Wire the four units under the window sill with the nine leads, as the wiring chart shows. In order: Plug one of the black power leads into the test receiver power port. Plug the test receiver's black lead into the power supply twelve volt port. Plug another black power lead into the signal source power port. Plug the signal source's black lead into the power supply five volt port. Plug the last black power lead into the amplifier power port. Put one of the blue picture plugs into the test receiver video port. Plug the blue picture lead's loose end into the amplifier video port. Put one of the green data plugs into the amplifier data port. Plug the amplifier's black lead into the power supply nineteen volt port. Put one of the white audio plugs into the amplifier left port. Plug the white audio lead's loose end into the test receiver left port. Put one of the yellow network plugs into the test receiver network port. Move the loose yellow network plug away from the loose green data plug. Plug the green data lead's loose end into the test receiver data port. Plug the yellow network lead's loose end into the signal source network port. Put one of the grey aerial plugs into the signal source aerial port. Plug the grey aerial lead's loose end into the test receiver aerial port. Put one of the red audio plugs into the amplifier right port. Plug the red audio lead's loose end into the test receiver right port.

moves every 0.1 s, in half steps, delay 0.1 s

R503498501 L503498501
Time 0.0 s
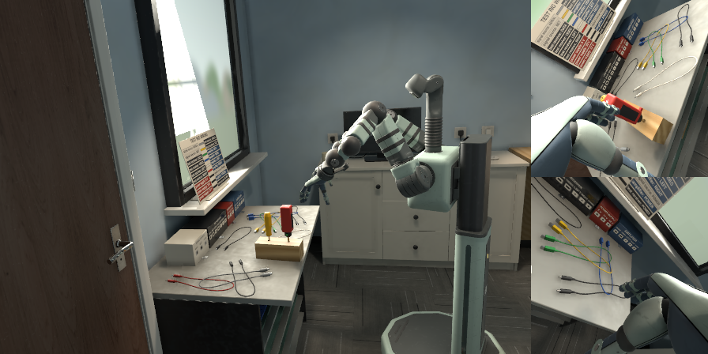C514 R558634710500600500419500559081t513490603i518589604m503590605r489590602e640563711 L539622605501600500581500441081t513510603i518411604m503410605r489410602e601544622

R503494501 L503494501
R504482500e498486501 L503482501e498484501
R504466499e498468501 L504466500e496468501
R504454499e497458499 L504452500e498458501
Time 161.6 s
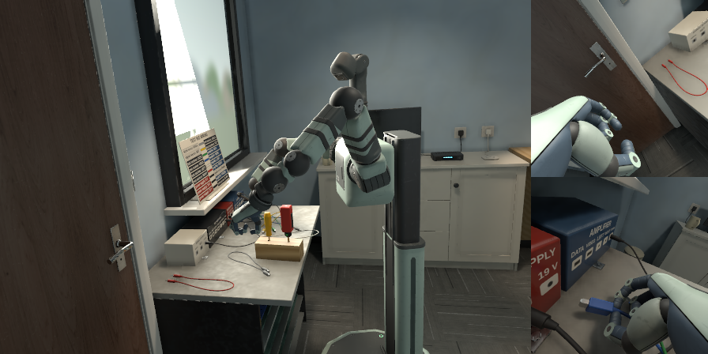C514 R461675739452587516531500595000t514532590i519545592m505538553r492535547e516580700 L479609505502598518599500486009t515476590i514445591m505463562r492466556e555524516

R506420493
R505416491
R505416491
R508416493
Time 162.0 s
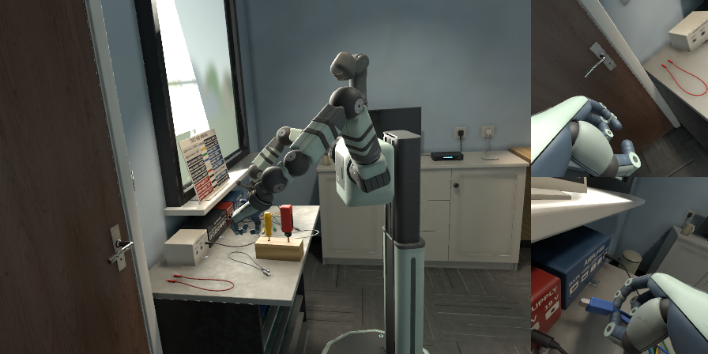C514 R462660738452586516531500595000t514532590i519545592m505538553r492536547e519570703 L479609505502598518599500486009t515476590i514445591m505463562r492466556e555524516

R508420493
R506432493
R504448494
R503470497
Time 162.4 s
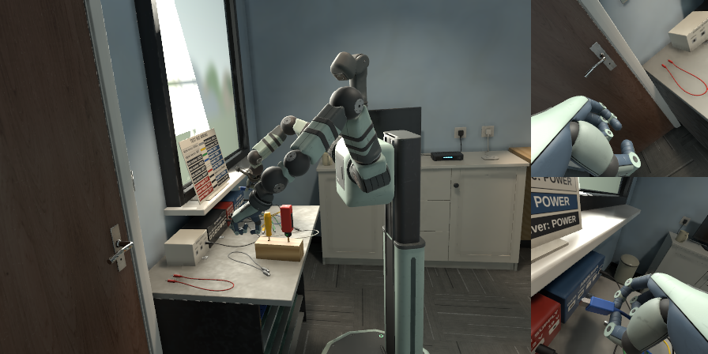C514 R463643736452586516531500595000t514532590i519545592m505538553r492536547e525559705 L479609505502598518599500486009t515476590i514445591m505463562r492466556e555524516

hold
hold
hold
R497504475500498500500
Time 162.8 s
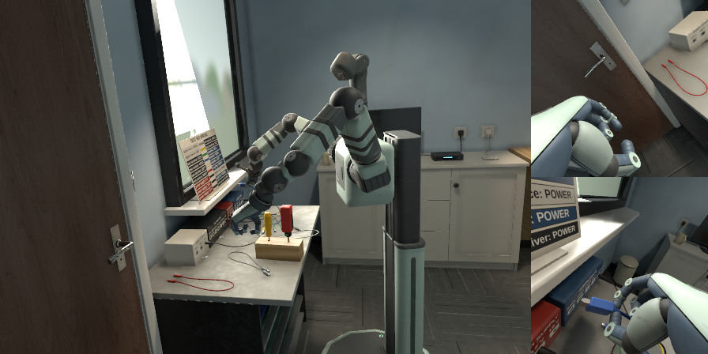C514 R463639735453587516531500595000t514532590i519545592m505538553r492536547e526557705 L479609505502598518599500486009t515476590i514445591m505463562r492466556e555524516

R493508449499496498500
R488516432500488496500
R483526425500480494500
R484534427497474493500
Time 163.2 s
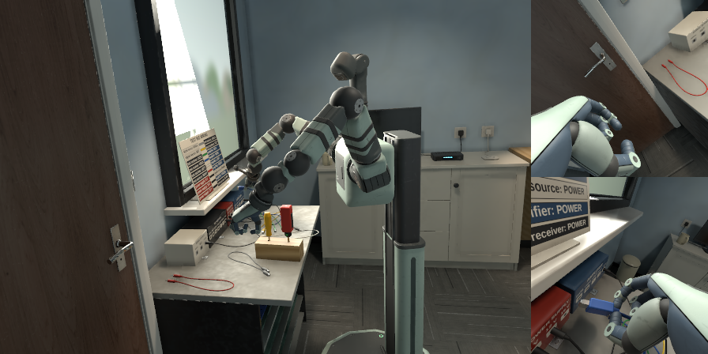C514 R461641726453587514527499596000t514532590i519545592m505538553r492536547e522557700 L479609506502598518599500486009t515476590i514445591m505463562r492466556e555524516

R482540428496470491500
R481544432498470490500
R481546432500468489500
R482548434500468489500
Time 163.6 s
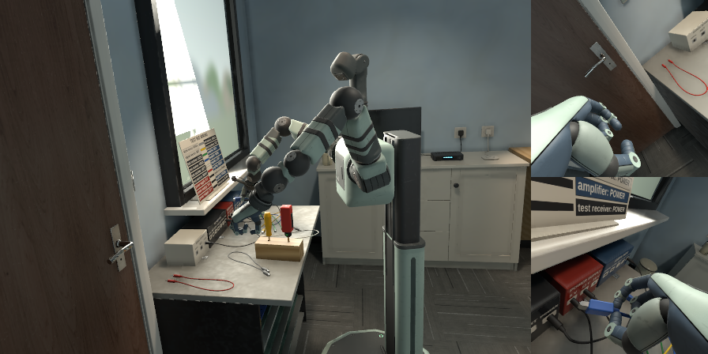C514 R456652708459591502503499600000t514532590i519545592m505538553r492536547e515561692 L479609505502598518599500486009t515476590i514445591m505463562r492466556e555524516

R481550437501470491500
R482554438501470491500
R481554443501470491500
R484552450501474493500e481538475
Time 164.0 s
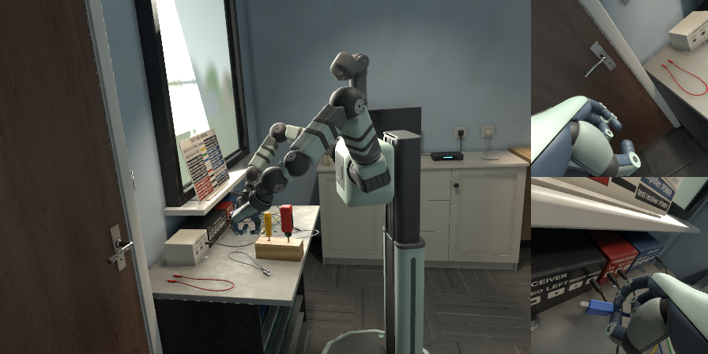C514 R452662695466594494482499598000t514532590i519545592m505538553r492536547e510566686 L479609505502598518599500486009t515476590i514445591m505463562r492466556e555524516

R487550458500478494500
R491546467500484496500
R493538473501488497500
R496532478
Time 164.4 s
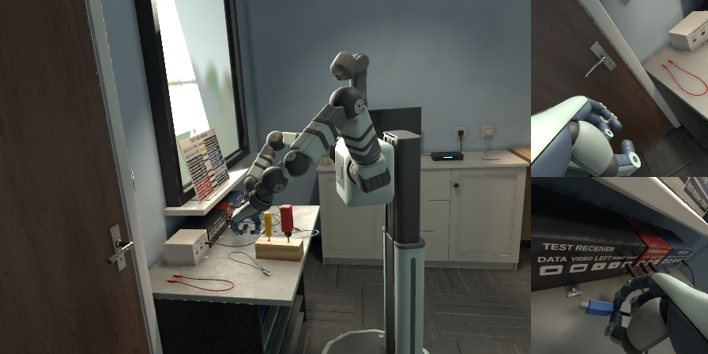C514 R449673685472595490466500594000t514532590i519545592m505538553r492536547e506574681 L479609505502598518599500486009t515476590i514445591m505463562r492466556e555524516

R498528484500498500500
R497524488500498500500
R499520492
R501516493
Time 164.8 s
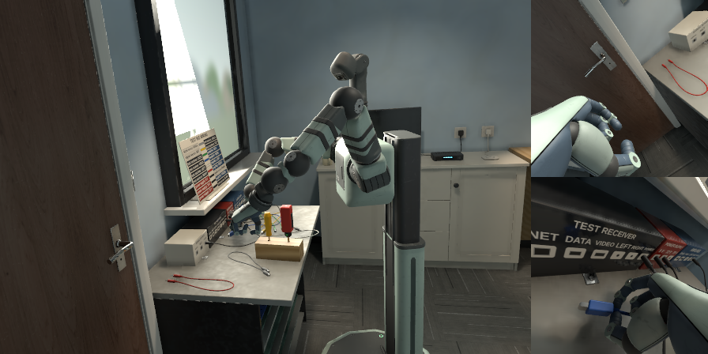C514 R447681681473596489462500593000t514532590i519545592m505538553r492536547e504580676 L479609505502598518599500486009t515476590i514445591m505463562r492466556e555524516

R500514494
R500514496
R501514497
R501508497
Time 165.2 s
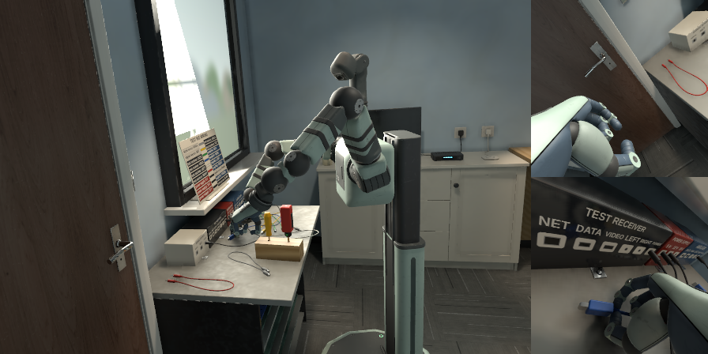C514 R447684679473596489462500593000t514532590i519545592m505538553r492536547e504583674 L479609505502598518599500486009t515476590i514445591m505463562r492466556e555524516

R502502499r500501500
Rt501504498i497496497m500499502r500500502
Rt501496500i497504499m500498506r500499504
Rt501492501i497510500m500499506r500498508
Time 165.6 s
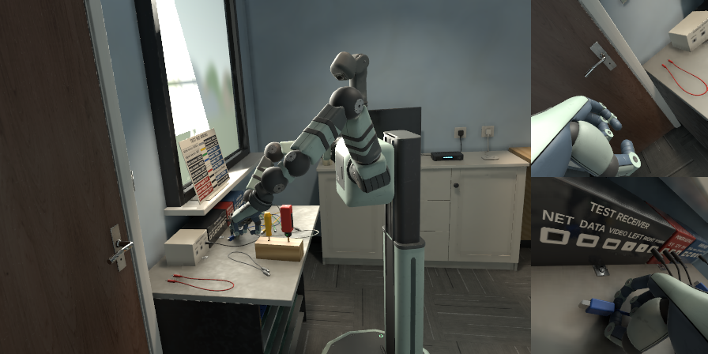C514 R447685679473596489462500593000t514532590i518545592m505538553r492536547e504584674 L479609505502598518599500486009t515476590i514445591m505463562r492466556e555524516

Rt501491501i498510500m500500505r500498506
Rm500500505r500499504
Rt500497500m500500504r500500502
hold
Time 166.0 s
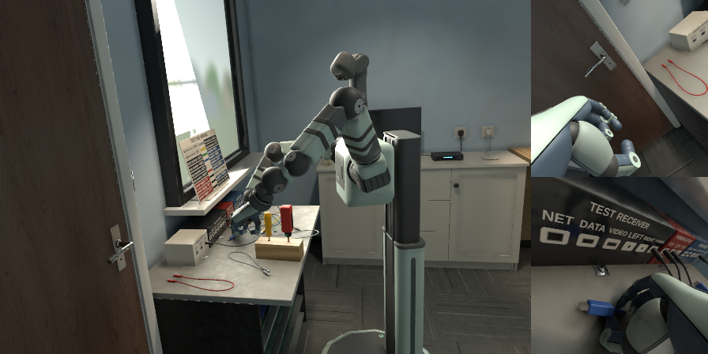C514 R447685679473596489462500593010t514523591i515556592m505536561r492534555e504584674 L479609505502598518599500486009t515476590i514445591m505463562r492466556e555524516

hold
hold
R503498501498498501500
R501496502496488506500
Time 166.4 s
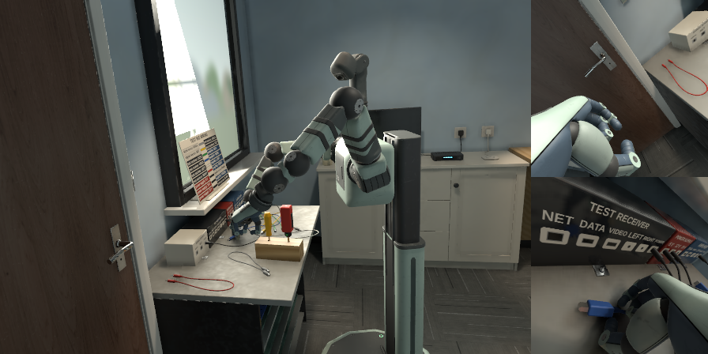C514 R447685679473596489462500592011t514523590i514556592m505536562r492534556e504584675 L479609505502598518599500486009t515476590i514445591m505463562r492466556e555524516

R501496502493478509500
R501494502492472512500
R500492500491470514500
R500494500490470513500
